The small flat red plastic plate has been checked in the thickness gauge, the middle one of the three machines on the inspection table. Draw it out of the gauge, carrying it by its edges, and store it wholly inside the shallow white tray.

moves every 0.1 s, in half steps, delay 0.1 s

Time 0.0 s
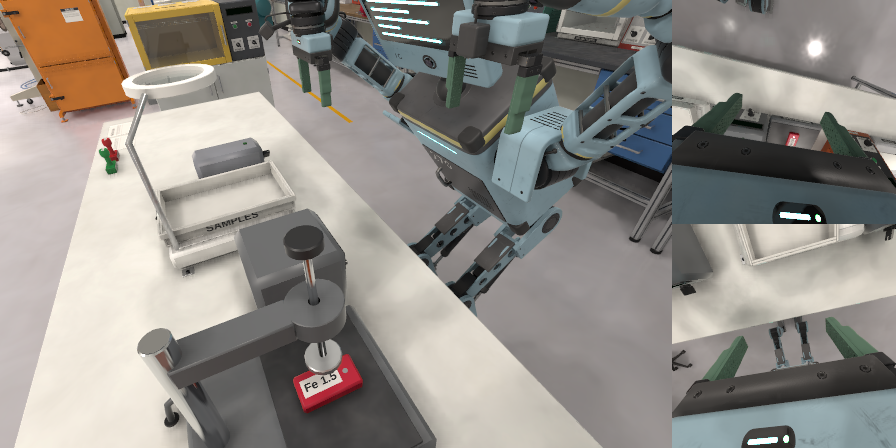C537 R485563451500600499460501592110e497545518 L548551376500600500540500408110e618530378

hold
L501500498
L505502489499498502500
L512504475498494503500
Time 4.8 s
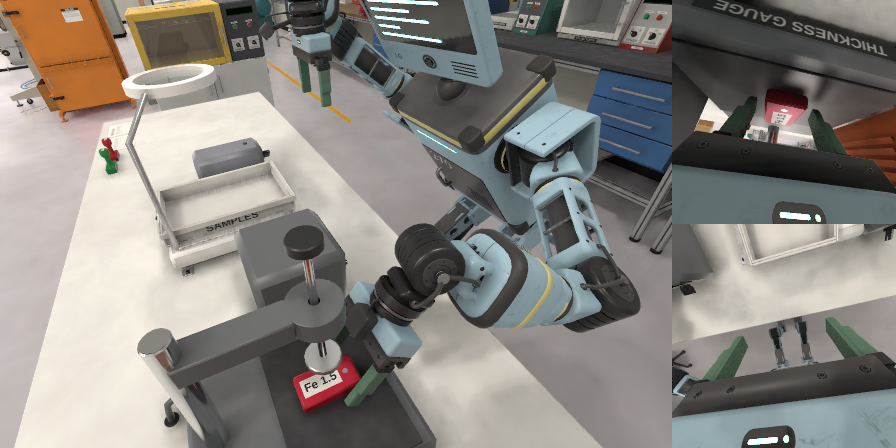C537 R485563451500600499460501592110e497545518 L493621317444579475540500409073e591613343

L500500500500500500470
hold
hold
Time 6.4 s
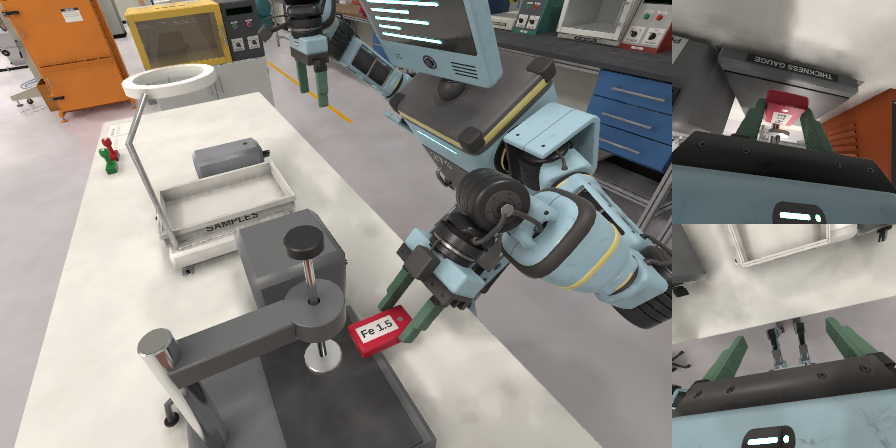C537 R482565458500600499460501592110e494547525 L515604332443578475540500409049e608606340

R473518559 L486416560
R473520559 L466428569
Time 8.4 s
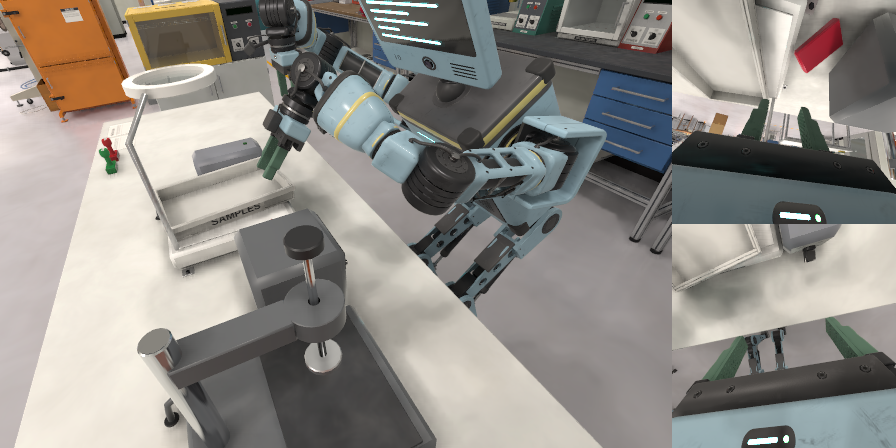C537 R463579500500600499460501592110e487561563 L454590416444579475541500409041e537580384

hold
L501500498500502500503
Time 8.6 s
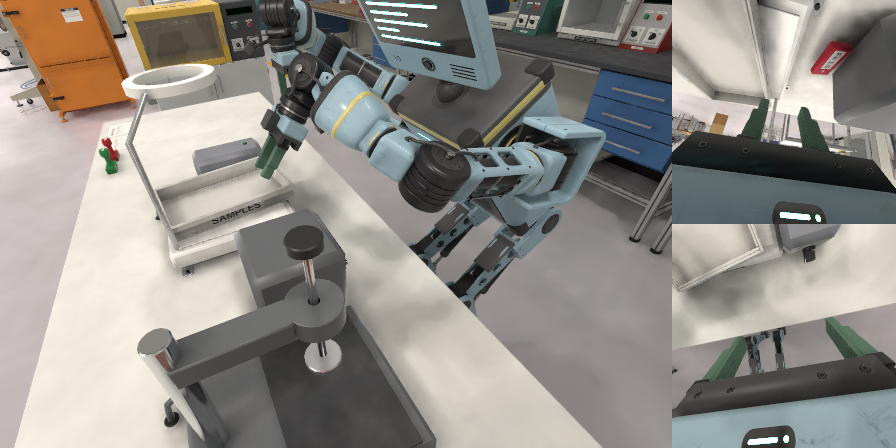C537 R463579499500600499460501592110e488560563 L454590416444579475541500409041e537580384

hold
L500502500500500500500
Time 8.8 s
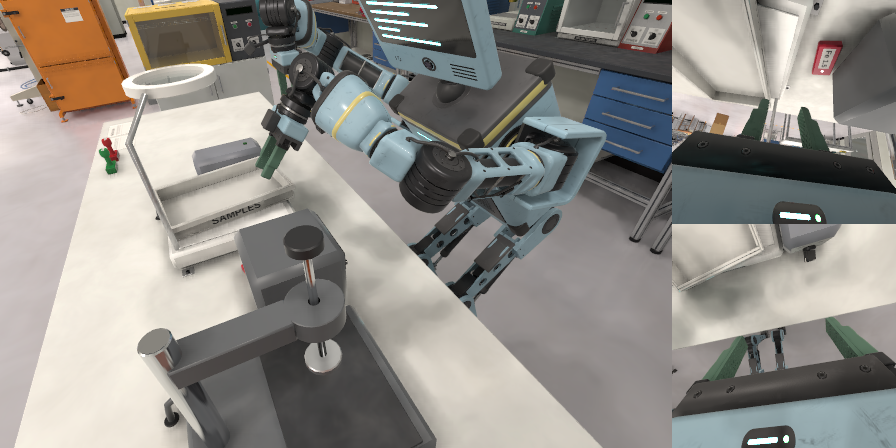C537 R463579499500600499460501592110e487561563 L454590416444579475540500408044e537580384

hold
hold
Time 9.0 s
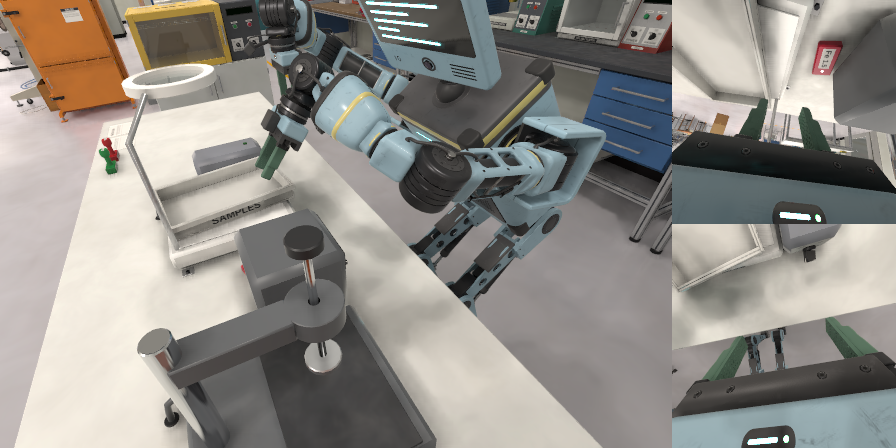C537 R463579499500600499460501592110e487561563 L454590416444579475540500408044e537580384

L502522489500496500520
L507544478500492500500
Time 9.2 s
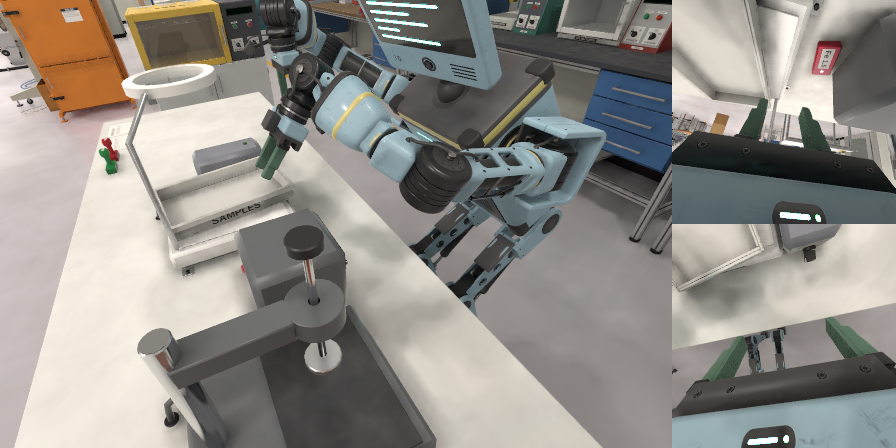C537 R463579499500600499460501592110e487561563 L454591415444579475541500409058e537581383

L511564466500482500500
L512574460500474500500
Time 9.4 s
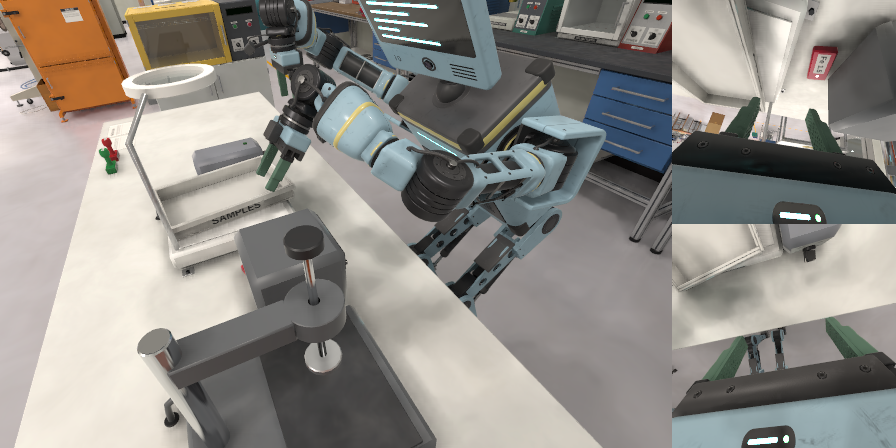C537 R463579499500600499460501592110e487561563 L456600410446579470549500413064e538585380

L513580458500472500500
L516578458500474500500e512536475
